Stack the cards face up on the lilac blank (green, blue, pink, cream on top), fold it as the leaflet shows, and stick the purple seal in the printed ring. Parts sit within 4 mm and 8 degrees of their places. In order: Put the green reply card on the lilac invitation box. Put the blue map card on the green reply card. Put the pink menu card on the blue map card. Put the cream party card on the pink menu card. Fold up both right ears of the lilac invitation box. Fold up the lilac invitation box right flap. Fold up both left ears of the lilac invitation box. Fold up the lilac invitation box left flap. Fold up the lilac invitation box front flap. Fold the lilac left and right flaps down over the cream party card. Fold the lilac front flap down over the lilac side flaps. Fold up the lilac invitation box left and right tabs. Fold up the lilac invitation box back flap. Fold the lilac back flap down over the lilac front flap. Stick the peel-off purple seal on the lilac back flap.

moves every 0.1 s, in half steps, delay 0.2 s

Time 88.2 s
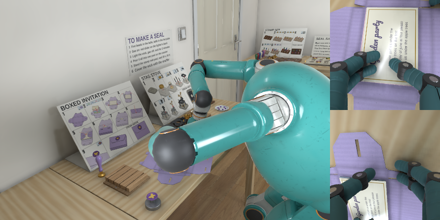C521 R522647503480598509594522475031t500476645i512523646m488526647e538576571 L499647473505582557597510477016t500515643i512484645m488480643e500572370

Lt500505502
R495502502m500495500 L503524495m500504504
L502524496t500505501m500502504
Rm500494499 Lt500504502m500501505
R493500501 Lt500504501m500498505
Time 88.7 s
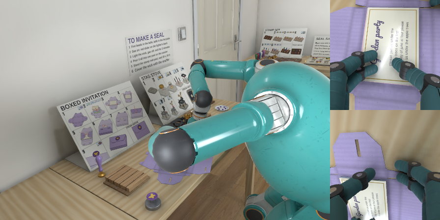C521 R522647503480598509594522475031t500476645i512523646m488526647e538576571 L499646473505582557597510477022t500520645i512480646m488482644e500572370

Lm500497506
Rm500493498 L506528497t500502500m500496505
Lt500499500m500495505
Rm500492498 Lt500498500m500494505
Lm500493505
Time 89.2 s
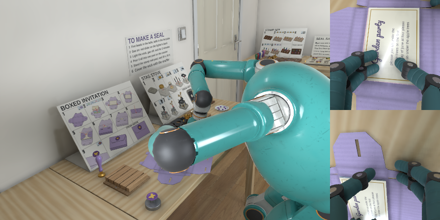C521 R522647503480598509594522475031t500476645i512523646m488526647e538576571 L499646473505582557597510477025t500524646i512480646m488484646e500571370

R493498501m500491498 L505530496t500498499m500492504
R493494501 L503530495m500492504
R492490503m500490497 L501530494m500491504
R492490503
Rm500490497 Lm500490504
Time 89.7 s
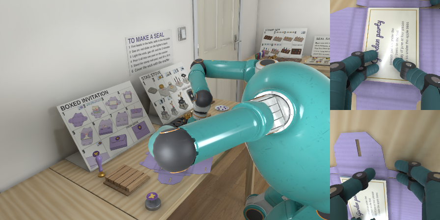C521 R522646503480598509594522475031t500476645i512523646m488525647e538575571 L499646473505582557597510477022t500521645i512480646m488483646e500571370

Rm500490498 Lm500489505
Lm500489505
Lm500488505
R492500503
R489496503 Lm500487505
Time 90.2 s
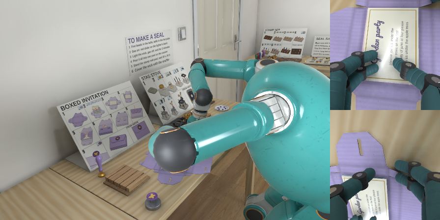C521 R522645503480598509594522475030t500476645i512523646m488524647e538574571 L499646473505582557597510477022t500521645i512480646m488483646e500571370

R484492505
R479492505 Lm500486505
R477494506m500490497 Lm500486505
R476498508 Lm500486505
R479500505m500497499 Lm500485505
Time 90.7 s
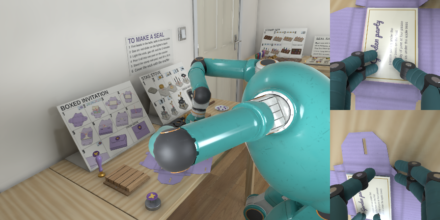C521 R520643504480598509594522475028t500476645i512523646m488519646e539573571 L499646473505582557597510477023t500521645i512480646m488482646e500571370

R485498503m500505501
Rm500508502e500488500 Lm500484505
R503490499
R514486496
R527494492m500502501 Lm500483505
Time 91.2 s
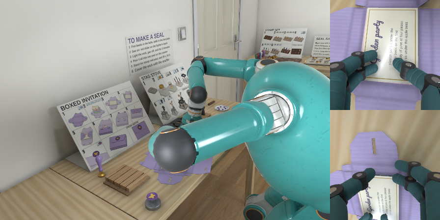C521 R517642505479597509594522475028t500476645i512523646m488520646e539572572 L499646473505582557597510477023t500521645i512480646m488481646e500571370

R535506489
R531522489 Lm500483506
R519532494 Lm500483506
R503530499
R492520503 Lm500482506
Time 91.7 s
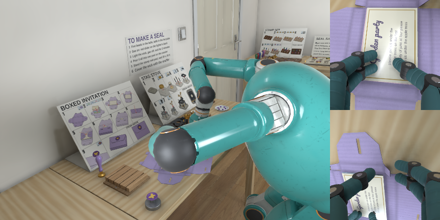C521 R524644502479597510594523475029t500476645i512523646m488523647e538572570 L499646473505582557597510477023t500521645i512480646m488481646e500571370

R485508503
R479496505
R474494507 Lm500481506
R473498508
R471500507
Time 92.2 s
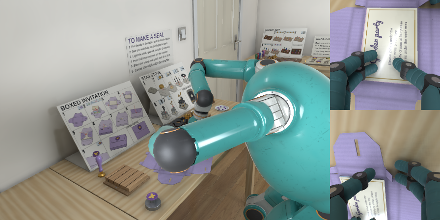C521 R522646503479597509594522475029t500476645i512523646m488523647e538574570 L499646473505582557597510477023t500521645i512480646m488481646e500571370

R471502507
R471506507
R473510508 Lm500480505
hold
hold
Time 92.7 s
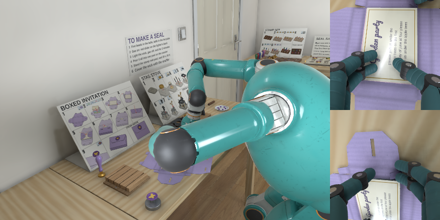C521 R514647505480597509594522475030t500476645i512523646m488524647e539574571 L499646473505582557597510477023t500521645i512480646m488481646e500571370

R496490500m500499500
R495474502
R490470502499500497500 Lm500480506
R483474502497500492500
R473486504493500483500 Lm500479506
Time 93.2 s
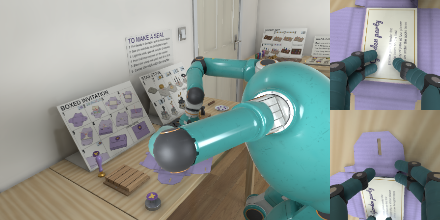C521 R514643505480597509594522475029t500476645i512523646m488523647e539573572 L499646473505582557597510477023t500521645i512480646m488480646e500571370

R463498505492500476500
R455502508490500472500
R451502508489500469500
R451502508489500469500
R451502508489500469500
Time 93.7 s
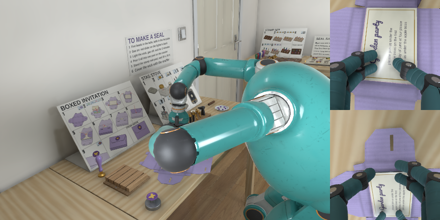C521 R504640507503600502597498474029t500476645i512523646m488523647e538573571 L499646473505582557597510477023t500521645i512480646m488480646e500571370

R454504505490500472500
R459506505491502475500
R470508505493502483500 Lm500478505
R480514503497500489500
R489524503498500495500e495508488
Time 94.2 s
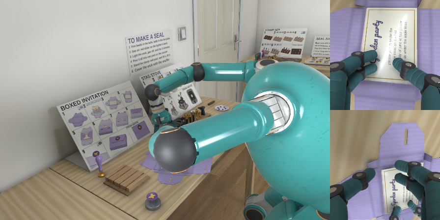C521 R495641508527596493593473474029t500476645i512523646m488523647e534578563 L499646473505582557597510477023t500521645i512480646m488480646e500571370

R495530502
R497522501
hold
hold
hold
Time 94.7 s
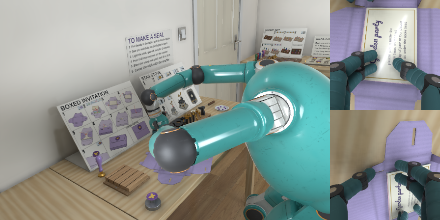C521 R494646508530595492592469475029t500476645i512523646m488523647e533581560 L499646473505582557597510477024t500521645i512480646m488480646e500571370

hold
Lm500478505
R493504501
hold
hold
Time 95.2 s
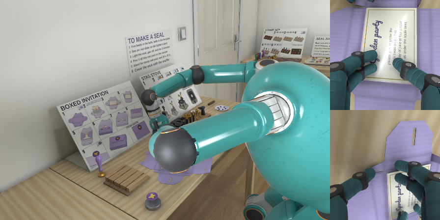C521 R494645508530595492592469475029t500476645i512523646m488523647e533581560 L499646473505582557597510477024t500521645i512480646m488480646e500571370

hold
R504502497 L500530496
R509500496499498497500 L503530495
R510500498 L503528495m500478505
R507498499
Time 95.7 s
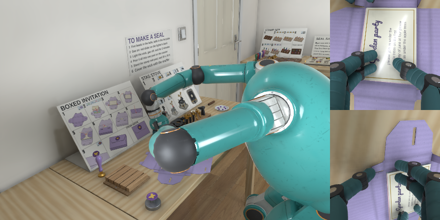C521 R494646507530595492592469475029t500476645i512523646m488523647e533581560 L500646473505582557597510477024t500521645i512480646m488479647e500571370

R505498498 Lm500481505
R504496497
R504494497 Lm500482505
R505492498 Lm500483505
R508492497
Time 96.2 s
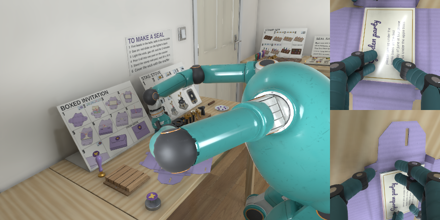C521 R497644507530595492592469476029t500476645i512523646m488523647e533581561 L500646473505582557597510477025t500521645i512480646m488477647e500571370

R511494497 Lm500484505
R514496496
R513498498500500500500 Lm500485505
R508500497
R504498497 Lm500485505
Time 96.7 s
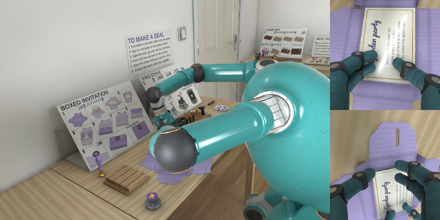C521 R500642506530595492592469476029t500476645i512523646m488523647e534579563 L500646473505582557597510477025t500521645i512480646m488478647e500571370

R493492501 Lm500486504
R481486506
R466494509
R459506510e492496480 Lm500487504
R471508507
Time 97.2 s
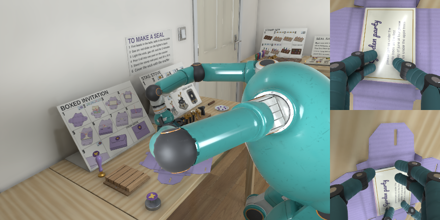C521 R499640506530595492592469476029t500476645i512523646m488523647e534578564 L500646473505582557597510477025t500521645i512480646m488478647e500571370

hold
Lm500488505
hold
R495504502
R487514502 L501530494m500488504
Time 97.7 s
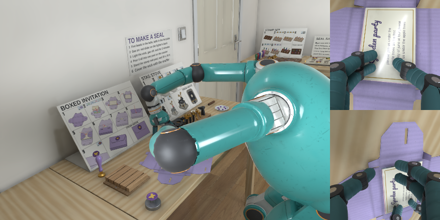C521 R495641507530595492592469476029t500476645i512523646m488523647e533578560 L500646473505582557597510477025t500521645i512480646m488478647e500571370

R482526504 L504530493m500489504
R486528504
R495526502
R500518500 Lm500491504
R503508499 Lm500492504
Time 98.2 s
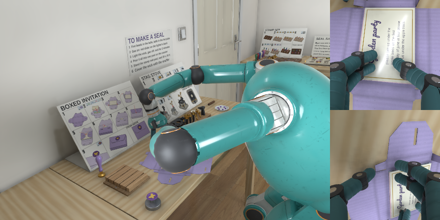C521 R492645508530595492592468476029t500476645i512523646m488523647e532580559 L500646473505582557597510477025t500521645i512480646m488477647e501571369

R506504497
R506502497 Lm500493504
R504502497500500500500
hold
R500502500500500500500 Lm500494503
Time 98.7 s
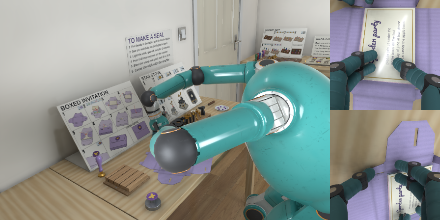C521 R494647508530595492592469476030t500476645i512523646m488523647e533582560 L500646473505582557597510477025t500521645i512480646m488478647e501571369

hold
R497502501
Rt500500501 Lm500495503
hold
R501502498 Lm500496503
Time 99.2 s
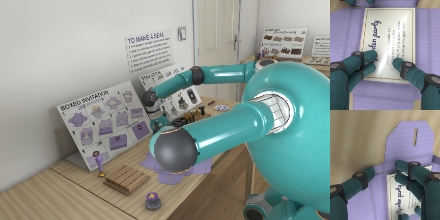C521 R494647508530595492592469476029t500476645i512523646m488523647e533582560 L500646473505582557597510477025t500521645i512480646m488478647e501571369

R505504498
R508504497
R508504497t500499500 Lm500497503
R505504498 Lm500497504
Rt500502499
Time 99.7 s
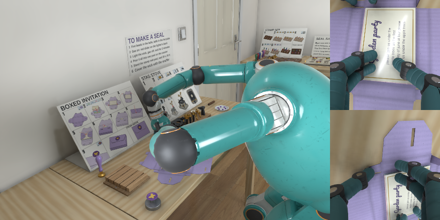C521 R496647507529595492592470476031t500474646i512523646m488523647e533581561 L500646473505582557597510477025t500521645i512480646m488478647e501571369

R503504499t500503499 Lm500498503
R503502499t500504499 Lm500497503
R503498499t500505499 Lm500498503
R503496499t500506499
R503494499t500507498
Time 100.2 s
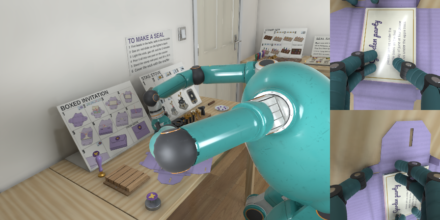C521 R496646507529595492592470476033t500472646i512523646m488523647e534581561 L500646473505582557597511477024t500521645i512480646m488479647e501571369

R503494499
Rt500508498
Rt500508498 Lm500498503
Rt500508498
Rt500508498
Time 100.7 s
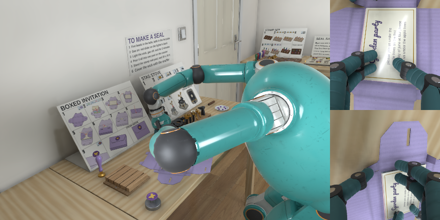C521 R496645507529595492592470476032t500474646i512523646m488523647e534580562 L500646473505582557597511477024t500521645i512480646m488479647e501571369

hold
Rt500508499 Lm500498503
hold
R503504499
Lm500498503
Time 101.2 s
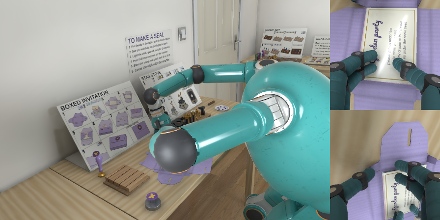C521 R496644507529595492592470476029t500476645i512523646m488523647e534580562 L500646473505582557597511477024t500521645i512480646m488479647e501571369

R506500497
R512496495
R516494495499500497500t500505498
R519496494
R519502494t500504499
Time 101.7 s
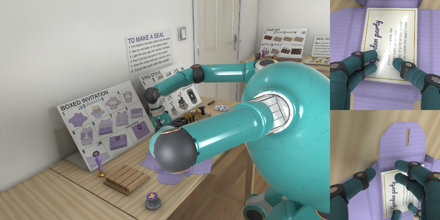C521 R497643507529596492592470475029t500477645i512523646m488523647e534580562 L500646473505582557597511477024t500521645i512480646m488480647e501571369

R514500496t500500501 Lm500498502
R511498497t500498501e502492505
Rt500496501
R493492501t500496501 Lm500499503
R482486504t500496501
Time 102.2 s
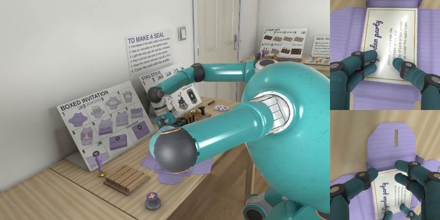C521 R502642506530595492592469475025t500480645i512523646m488523647e535579564 L500646473505582557597511477024t500521645i512480646m488479646e501571369

R469492508
R460506511
R466520509
R477532506
R490530502
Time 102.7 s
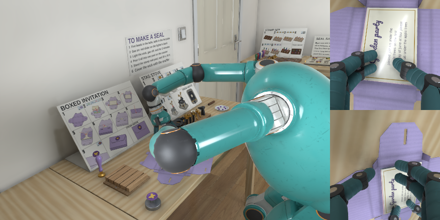C521 R495641507530595492592469475030t500476646i512523646m488523647e533578562 L500646473505582557597511477024t500521645i512480646m488480646e501571369

R502522501
R511508497
R516498495
R519496494
R522498493e505492512
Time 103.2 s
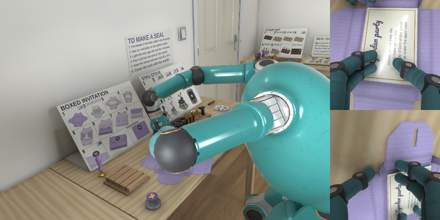C521 R496646507530595492592469475030t500476646i512523646m488523647e533582561 L500646473505582557597510477024t500521645i512480646m488480646e501571369

R523500492e505492512
R524502492
R523506494
R522506493
R514508496
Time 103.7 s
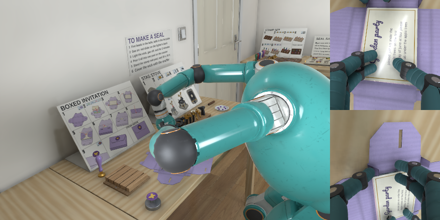C521 R502646506529595492592470475030t500475646i512523646m488523647e535581565 L500646473505582557597511477024t500521645i512480646m488480646e501571369

R504506497
R501492498t500501500
R500476500499502497500
R499462502498506499500
R500464504500510500500 Lm500499503
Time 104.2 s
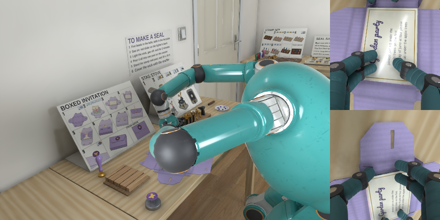C521 R504643505530595492592469475030t500476646i512523646m488523647e535580566 L500646473505582557597511477024t500521645i512480646m488480646e501571369

R502476505501518498500 Lm500499504
R503492508501528498500e512490520
R504502509498532499500e516494526
R505502512498534499500
R505502512499536497500
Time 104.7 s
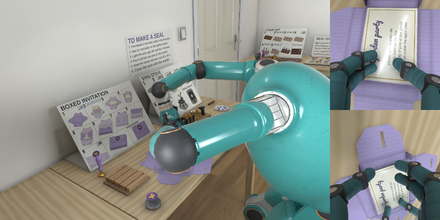C521 R505638506528595487586470460029t500476646i512523646m488523647e537577569 L500646473505582557597511477024t500521645i512480646m488480647e501571369

R503500511500536500500
R506500510500536500500
R506500510498536499500 Lm500498502
R505502512498536499500
R505502512501536498500e521490525
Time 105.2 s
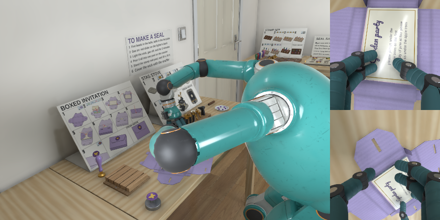C521 R507638509522595478568469433029t500476646i512523646m488523647e542576577 L500646473505582557597511477023t500521645i512480646m488480647e501571369

R505500512501536498500
R506500510500536500500
R506502510498534499500
R506500510498534499500
R506502510500536500500
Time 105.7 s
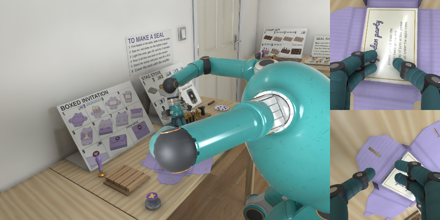C521 R510638512512595472538469413029t500476646i512523646m488523647e550575586 L500646473505582557597511477024t500521645i512480646m488480646e501571370

R505502512500536500500
R505502512499536497500e523488521
R506500510499536497500
R507500508500536500500
R506502510500534500500
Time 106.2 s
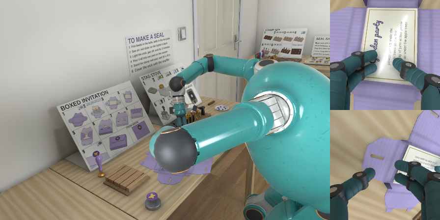C521 R511638515503595469510469405029t500476646i512523646m488523647e554573590 L500646473505582557597511477024t500521645i512480646m488480646e501571369

R506502510498534499500
R507502508498532499500
R503514506500524500500
R500530504501516498500
R499538502
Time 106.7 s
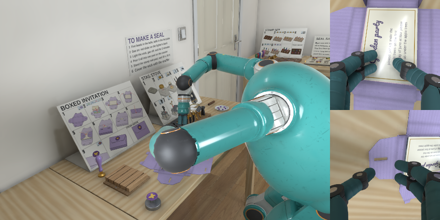C521 R513638517493595469480469407029t500476646i512523646m488523647e560572594 L500646473505582557597511477024t500521645i512480646m488480646e501571369

R499538502500502500500
R500530500e498510499
R498518499
R497510501
R497506501t500499500
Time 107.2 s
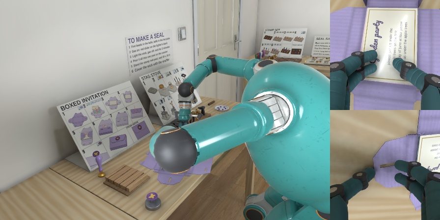C521 R514647517492595470475469408029t500476646i512523646m488523647e560576595 L500646473505582557597511477024t500521645i512480646m488480646e501571369

hold
hold
R499504493500502500500t500497501
R499502488
R499504486
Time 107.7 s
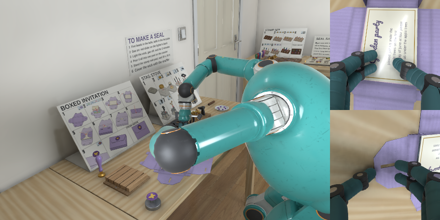C521 R514647517492595470475469408028t500477645i512523646m488523647e560576595 L500646473505582557597511477024t500521645i512480646m488480646e501571369

R496504486t500498501
R495504488
R496504491498500499500
hold
R498506495
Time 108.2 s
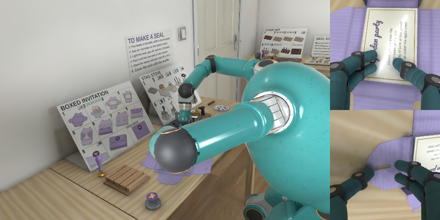C521 R513647515491595471474470408032t500474646i512523646m488523647e558576593 L500646473505582557597511477024t500521645i512480646m488480646e501571369

R498504495t500502500
hold
R499500497t500504500
R499494497t500504499
R497486496t500505499
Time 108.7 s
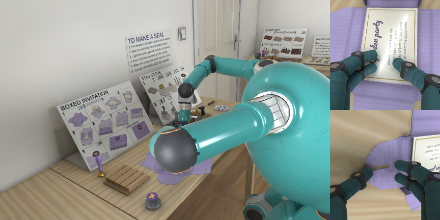C521 R513647514491595471474470408033t500473646i512523646m488523647e557576593 L500646473505582557597511477024t500521645i512480646m488480646e501571369

R497478494t500506499
R496474491t500506498
R494470486t500507498
R492470480t500508498
R492472476
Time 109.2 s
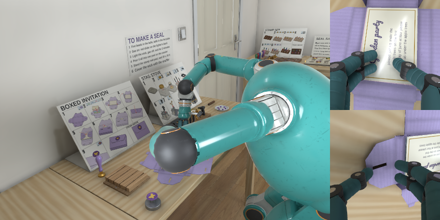C521 R513642514492595471474470408033t500473646i512523646m488523647e557574593 L500646473505582557597511477024t500521645i512480646m488480646e501571369

R491478475t500508498
R493482478t500504499i500497500m500496500
R500492504t500501500i500490500m500495500e510488507
R509504534t500498500m500495500
R512522549i500496500m500495500
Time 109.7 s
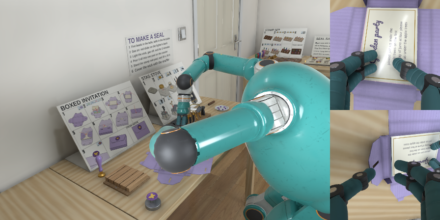C521 R512635509491595471474469408027t500477645i512521646m488521647e554570590 L500646473505582557597511477024t500521645i512480646m488480646e501571369

R511540547t500498500i500497500m500495500
R506548532t500503500i500499500m500499500
R501546514t500507498i500496498m500497498
R497530496t500506500i500499500m500498500
R492514485t500501500m500499500 Lm500499503
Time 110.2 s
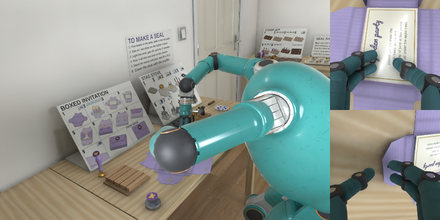C521 R515643520492595470474469409021t500476645i512513646m488515647e562573596 L500646473505582557597511477024t500521645i512480646m488480646e501571369

R492502477t500502500i500497500m500496500
R491494475t500501501i500500501m500500501
R490484472504500497500t500503501
R489476469508500497500t500503501
R488476467508500497500i500501500m500500499
